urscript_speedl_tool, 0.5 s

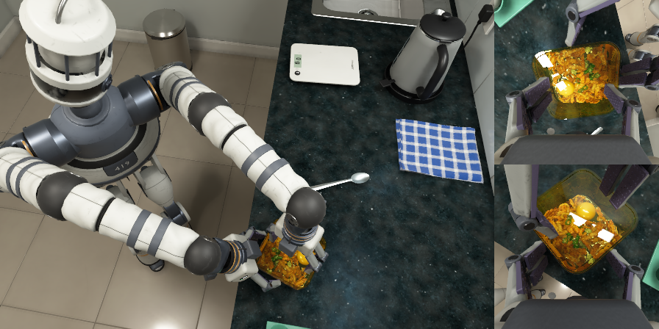R 48 829 240, 54 81 20, 35 0 -94, 101. L 107 799 252, 2 100 -1, -80 2 60, 96. Camera 1766, 0 86 51, 100 0 0

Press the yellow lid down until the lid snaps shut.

speedl(in_tool([0.000, 0.000, 0.000, 0.00, 0.00, 0.00]), a=5) # right
rq_move(44) # right
speedl(in_tool([0.000, 0.000, 0.000, 0.00, 0.00, 0.00]), a=5) # left
rq_move(63) # left
